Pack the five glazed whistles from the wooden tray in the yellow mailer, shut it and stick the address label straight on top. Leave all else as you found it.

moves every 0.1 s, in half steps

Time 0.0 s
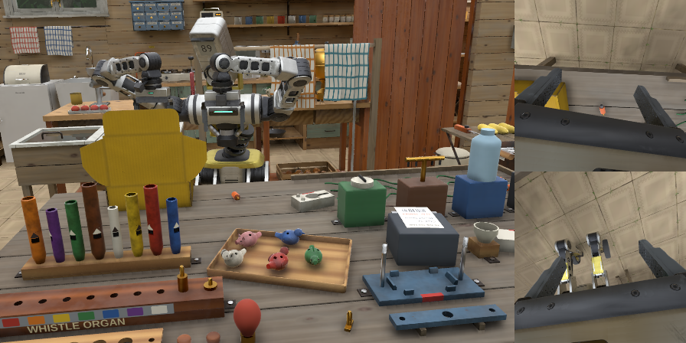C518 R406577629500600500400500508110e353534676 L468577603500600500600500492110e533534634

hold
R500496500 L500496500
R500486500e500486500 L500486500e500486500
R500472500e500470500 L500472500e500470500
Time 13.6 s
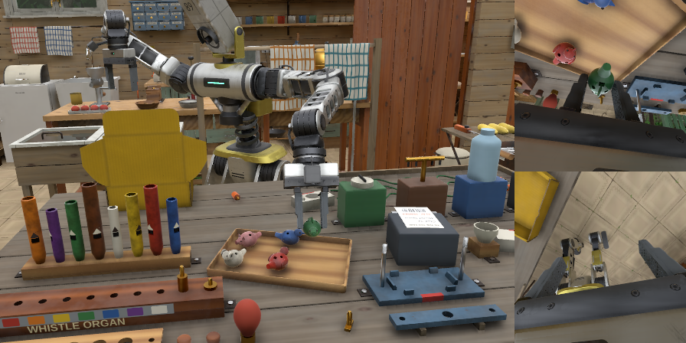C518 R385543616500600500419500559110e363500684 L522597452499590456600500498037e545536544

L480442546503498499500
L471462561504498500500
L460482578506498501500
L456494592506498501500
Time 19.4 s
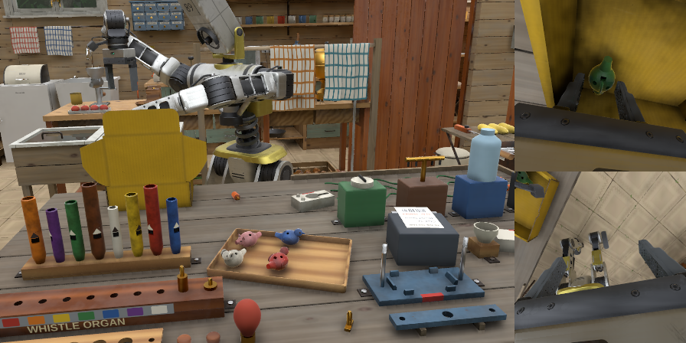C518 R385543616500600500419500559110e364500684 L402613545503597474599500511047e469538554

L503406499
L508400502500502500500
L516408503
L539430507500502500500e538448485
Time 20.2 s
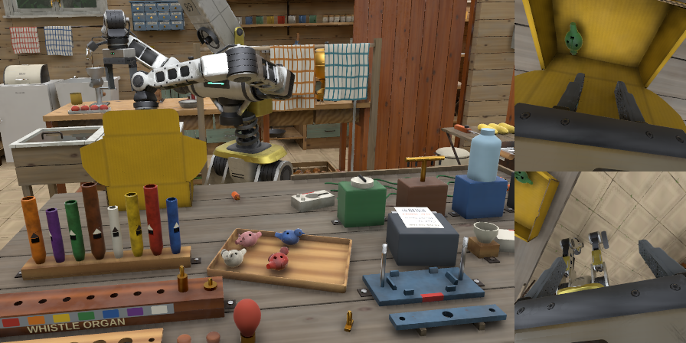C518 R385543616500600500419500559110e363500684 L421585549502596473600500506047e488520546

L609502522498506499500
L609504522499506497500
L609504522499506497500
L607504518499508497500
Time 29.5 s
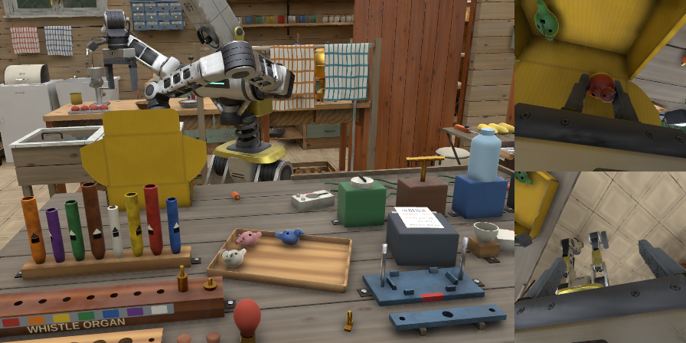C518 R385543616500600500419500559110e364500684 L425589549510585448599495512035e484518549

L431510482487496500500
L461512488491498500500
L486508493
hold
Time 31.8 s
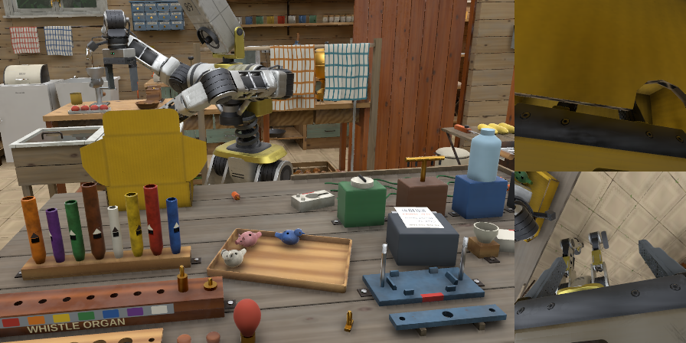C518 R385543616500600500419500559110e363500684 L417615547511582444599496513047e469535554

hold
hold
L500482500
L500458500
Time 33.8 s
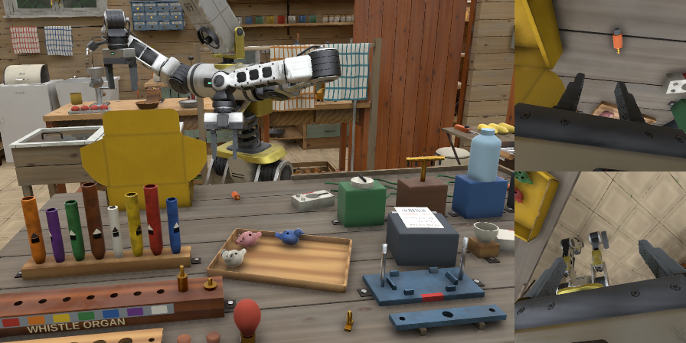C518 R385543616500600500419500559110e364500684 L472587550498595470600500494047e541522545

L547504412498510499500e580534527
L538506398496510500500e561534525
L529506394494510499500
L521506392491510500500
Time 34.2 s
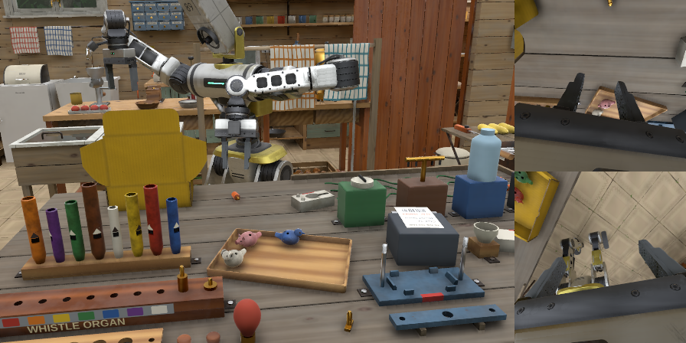C518 R385543616500600500419500559110e363500684 L481588526495594468599501486047e555529550

L511506390491510500500
L505504387491510500500
L501504387490510502500
L496504387489512504500
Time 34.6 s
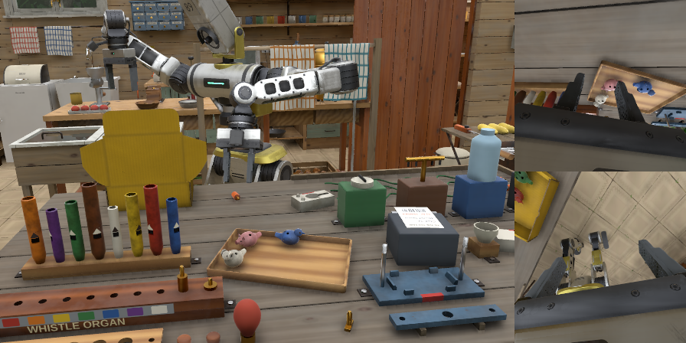C518 R385543616500600500419500559110e363500684 L482589502491592462598501479047e554531550

L495504386490512502500
L493504386490510502500e460490481
L490504387489510504500
L492502387489512504500
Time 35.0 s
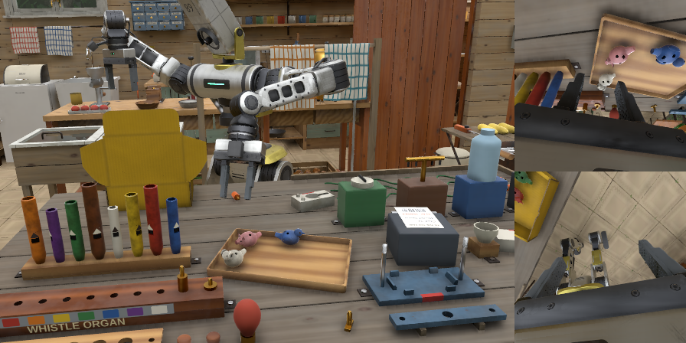C518 R385543616500600500419500559110e364501684 L482590480487590458596501472047e547530546

L492504387490512502500
L493508390490510502500
L491518403492510503500
L492530421494508504500
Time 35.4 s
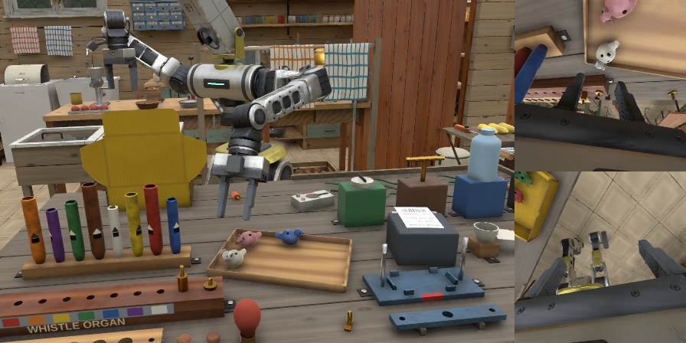C518 R385543616500600500419500559110e364501684 L481593455482587453593500463047e533534540

L491538454495504502500
L494538486
L494524499
hold
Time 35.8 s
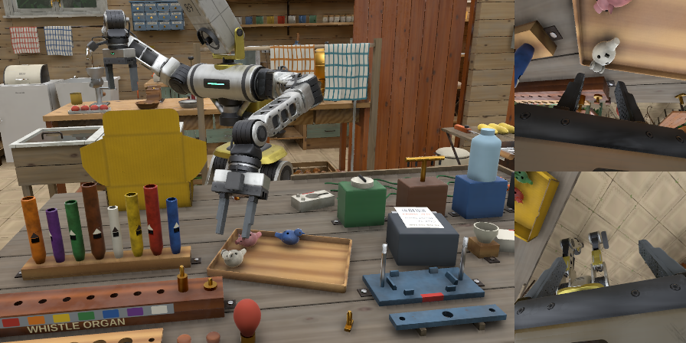C518 R385543616500600500419500559110e364501684 L481600451481586452593500463047e527539539

hold
hold
L499500502
hold
L500506500
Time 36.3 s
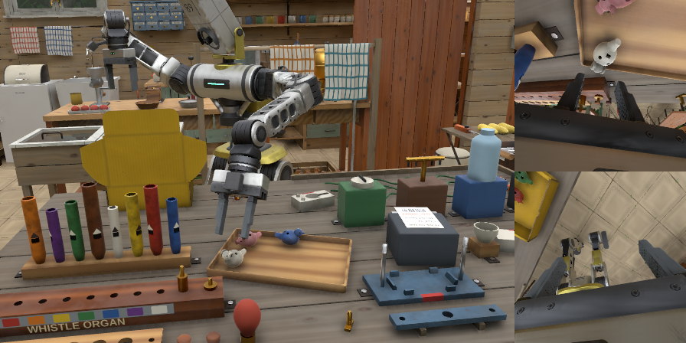C518 R385543616500600500419500559110e364501684 L480600452481586452593500463047e527539539

L500518500
L500536500
L500556500
L499558502
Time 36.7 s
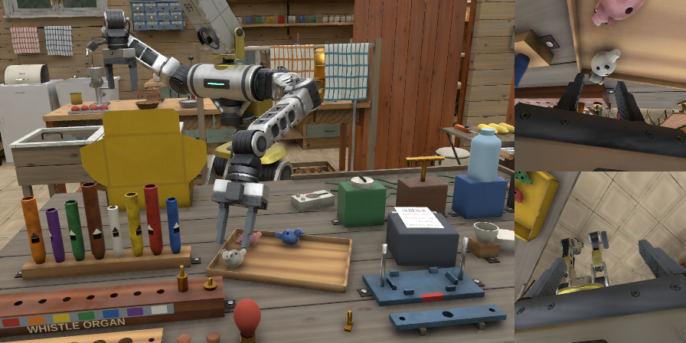C518 R385543616500600500419500559110e364501684 L480607452481586452593500463047e526543538

L500548500
L500532500
L500520500
L500510500
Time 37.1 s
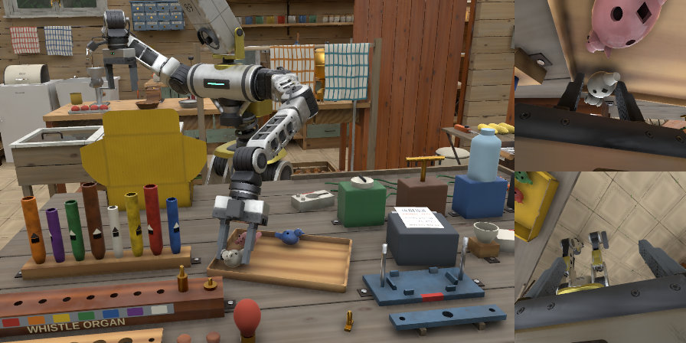C518 R385543616500600500419500559110e364501684 L480615452481586452593500463047e524547538

hold
hold
L500498500500500500495
hold
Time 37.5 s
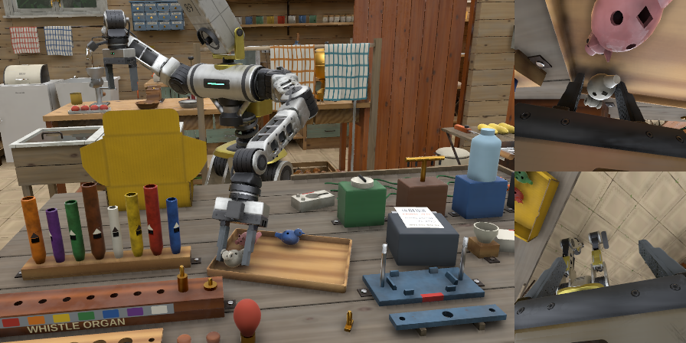C518 R385543616500600500419500559110e364501684 L480615452481586452593500463042e524547538

L500500500500500500495
hold
L500500500500500500495
L500500500
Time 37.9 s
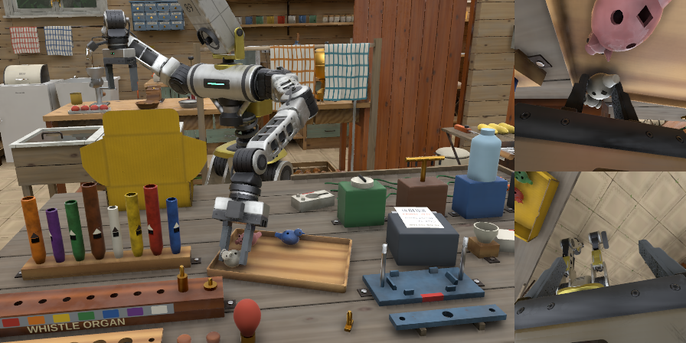C518 R385543616500600500419500559110e364501684 L480615452481586452593500463035e524547538

hold
hold
L500482500500500500495
L500458500
L502428501
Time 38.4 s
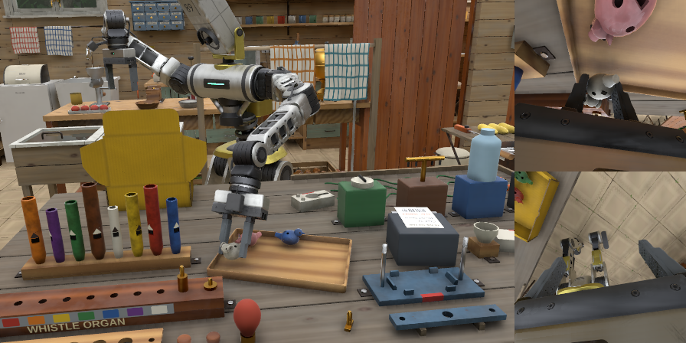C518 R385543616500600500419500559110e364501684 L480609452481586452593500463035e525545538

L500408504
L501406516502498501500e528444507
L501420534504496500500e533446509
L502444556505494498500e545462513
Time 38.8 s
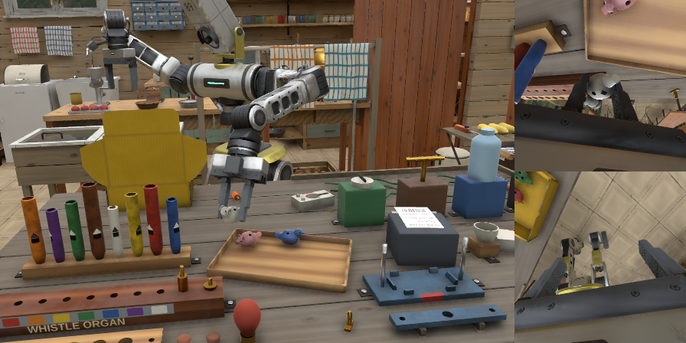C518 R385543616500600500419500559110e364500684 L480591457482586453593500464035e532534540

L503466577507494499500e556472518
L504484593507492499500
L504496606510490498500
L504502613511488496500
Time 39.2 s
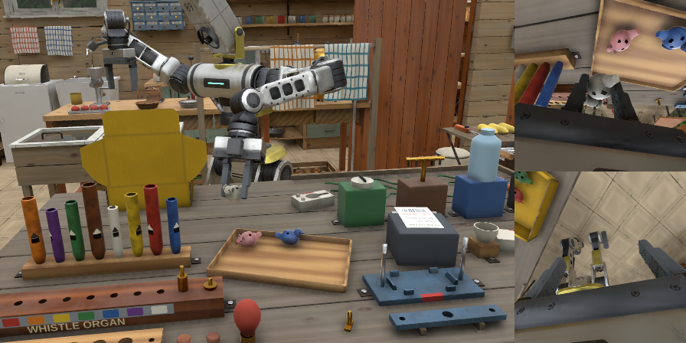C518 R385543616500600500419500559110e364500684 L481588478486589457596501471035e544529545

L503502614511488496500
L503502614510488498500
L503502614512488499500
L503502614512488497500
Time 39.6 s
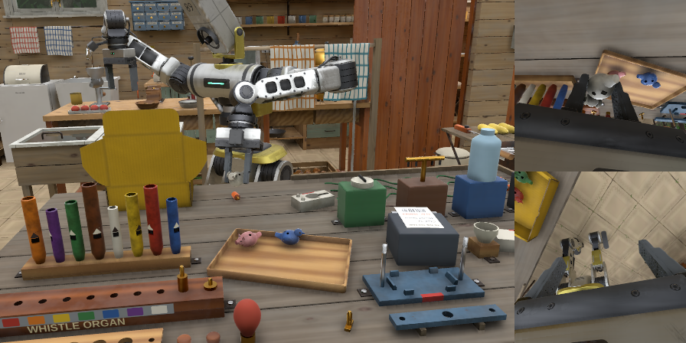C518 R385543616500600500419500559110e364500684 L482588499490592461598501478035e553530549

L501502614511490496500
L497502612510490498500e512496508
L491500611510488498500e497486501
L484500612510488498500
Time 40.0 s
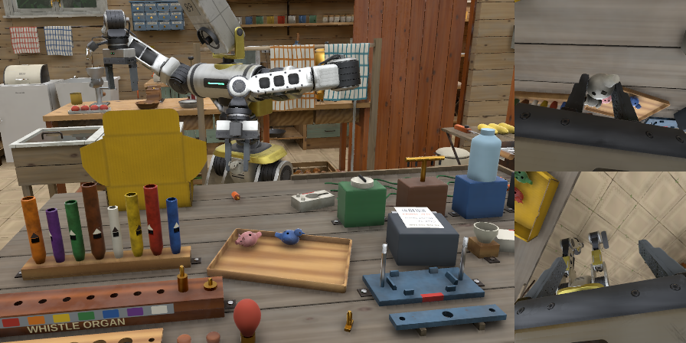C518 R385543616500600500419500559110e364500684 L481588526496594467599500488035e555529551

L476500610509488500500
L468498604507488499500
L459496598505490498500
L447498583504490500500
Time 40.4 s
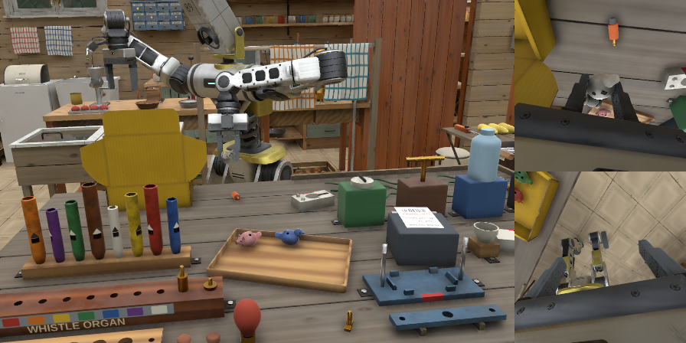C518 R385543616500600500419500559110e364500684 L474587548499595470600500496035e545524546

L436500565504490500500e399462476
L424502539502490501500e391466481
L414504517499490502500e392476488
L406506497497492501500
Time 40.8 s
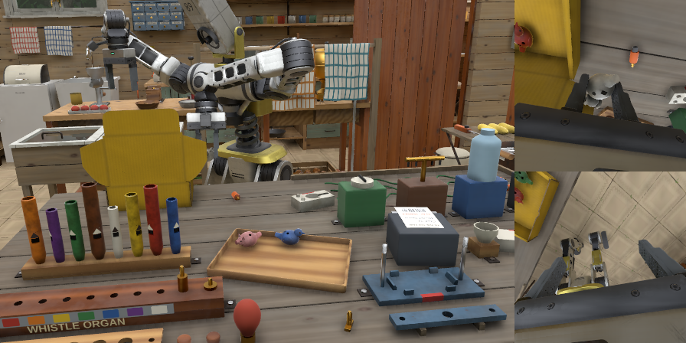C518 R385543616500600500419500559110e364500684 L459587555501596471600500503035e523517542

L400506483497492501500
L397508475497492501500
L402510473496492500500
L428512479
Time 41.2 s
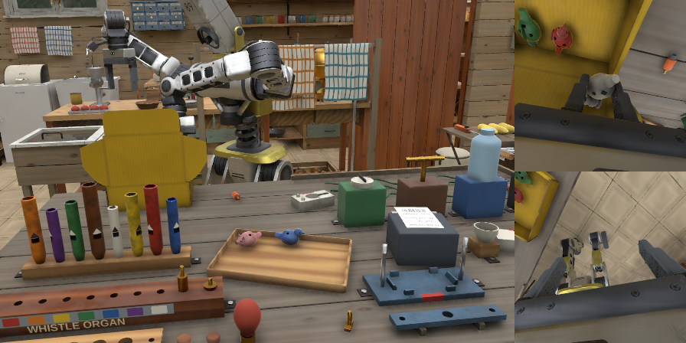C518 R385543616500600500419500559110e363500684 L436589550504595469600499510035e501518543

L460514487497498501500
L486510493
L497504496499500502500
hold
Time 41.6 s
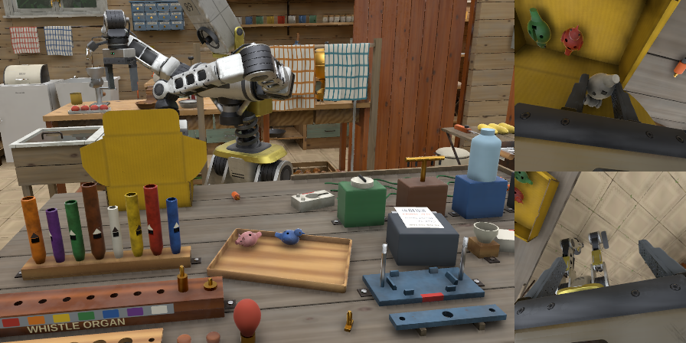C518 R385543616500600500419500559110e363500684 L432591549503595468599500510035e496519544

hold
L500512500
L500528500499500497500
L502552501501498494500
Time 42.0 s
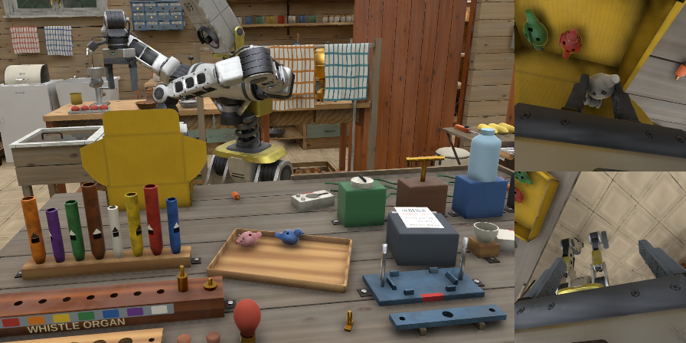C518 R385543616500600500419500559110e363500684 L432594549504594467599500510035e495521543

L502570501501498494500
L500580500501498494500
L501578498501498494500e472538502
L502558501e479528503
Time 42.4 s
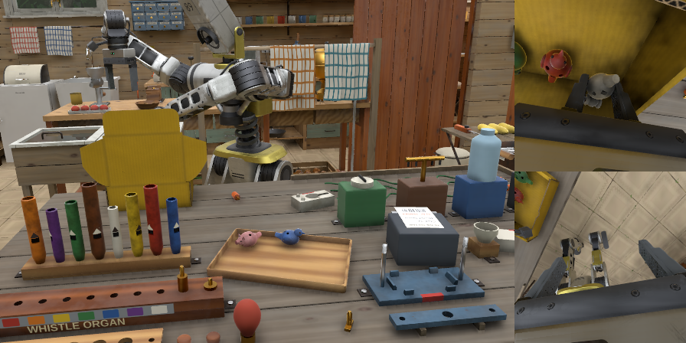C518 R385543616500600500419500559110e363500684 L433612549510594468599494512035e490529543

L502534501e490514502
L500518500500500500500e495506502
L498508499500500500512e495504502
L500502500e497502501
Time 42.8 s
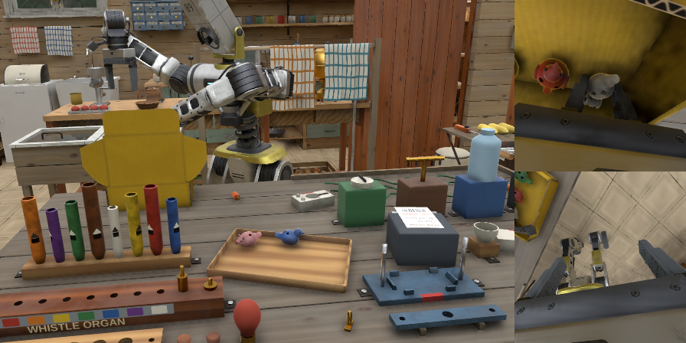C518 R385543616500600500419500559110e364501684 L433615549510594468599494512047e488531544

Le501506498
hold
hold
L500502500
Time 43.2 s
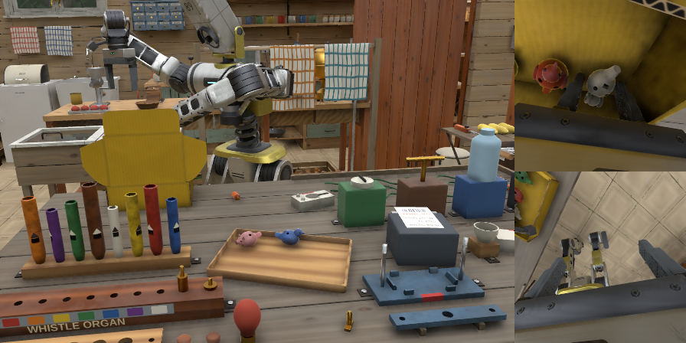C518 R385543616500600500419500559110e363500684 L433615549510594468599494512047e488532543

hold
L500500500
hold
hold
